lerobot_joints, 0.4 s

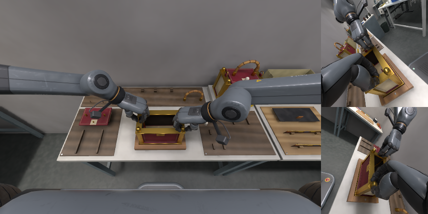R joints 94 87 -116 133 -87 21 166, 349 -93 926, 1 0 -100, 37 93 0, 9, tips 12 36 122, 25 62 123, 6 62 124, -14 42 56. L joints 90 79 -114 120 -49 30 112, 393 87 927, 1 0 -100, 0 100 0, 0, tips 17 -37 123, 24 -52 124, 6 -53 124, -14 -43 56. Torso joints 661. Base. Head 0 55. Camera 121 0 1405, 57 0 -82, 0 -100 0
{"right_j1.pos": 94.4, "right_j2.pos": 86.5, "right_j3.pos": -116.5, "right_j4.pos": 133.2, "right_j5.pos": -86.8, "right_j6.pos": 20.8, "right_j7.pos": 165.9, "right_grip.pos": 9, "right_thumb_x.pos": 11.9, "right_thumb_y.pos": 36.3, "right_thumb_z.pos": 121.7, "right_index_x.pos": 24.9, "right_index_y.pos": 61.6, "right_index_z.pos": 123.5, "right_middle_x.pos": 5.6, "right_middle_y.pos": 62.3, "right_middle_z.pos": 124.4, "right_ring_x.pos": -13.5, "right_ring_y.pos": 42.5, "right_ring_z.pos": 56.3, "left_j1.pos": 90.2, "left_j2.pos": 78.7, "left_j3.pos": -114.1, "left_j4.pos": 119.8, "left_j5.pos": -49.0, "left_j6.pos": 29.5, "left_j7.pos": 112.3, "left_grip.pos": 0, "left_thumb_x.pos": 16.7, "left_thumb_y.pos": -37.3, "left_thumb_z.pos": 122.6, "left_index_x.pos": 24.0, "left_index_y.pos": -52.3, "left_index_z.pos": 123.6, "left_middle_x.pos": 5.6, "left_middle_y.pos": -53.1, "left_middle_z.pos": 124.2, "left_ring_x.pos": -13.6, "left_ring_y.pos": -43.2, "left_ring_z.pos": 56.0, "t1.pos": 660.9, "forward.pos": 0.0, "left.pos": 0.0, "turn_left.pos": 0.0, "pan.pos": 0.0, "tilt.pos": 55.0}

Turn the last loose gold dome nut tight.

{"right_j1.pos": 92.6, "right_j2.pos": 86.2, "right_j3.pos": -114.9, "right_j4.pos": 131.7, "right_j5.pos": -80.0, "right_j6.pos": 22.0, "right_j7.pos": 157.1, "right_grip.pos": 14, "right_thumb_x.pos": 11.6, "right_thumb_y.pos": 34.5, "right_thumb_z.pos": 122.0, "right_index_x.pos": 25.0, "right_index_y.pos": 64.2, "right_index_z.pos": 123.5, "right_middle_x.pos": 5.6, "right_middle_y.pos": 65.4, "right_middle_z.pos": 124.6, "right_ring_x.pos": -13.5, "right_ring_y.pos": 42.2, "right_ring_z.pos": 57.2, "left_j1.pos": 89.7, "left_j2.pos": 78.2, "left_j3.pos": -114.3, "left_j4.pos": 119.4, "left_j5.pos": -49.0, "left_j6.pos": 29.2, "left_j7.pos": 112.1, "left_grip.pos": 0, "left_thumb_x.pos": 23.8, "left_thumb_y.pos": -74.3, "left_thumb_z.pos": 102.6, "left_index_x.pos": 22.0, "left_index_y.pos": -31.8, "left_index_z.pos": 112.5, "left_middle_x.pos": 5.6, "left_middle_y.pos": -34.7, "left_middle_z.pos": 113.9, "left_ring_x.pos": -13.5, "left_ring_y.pos": -43.2, "left_ring_z.pos": 56.0, "t1.pos": 660.6, "forward.pos": 0.0, "left.pos": 0.0, "turn_left.pos": 0.0, "pan.pos": 0.1, "tilt.pos": 55.0}
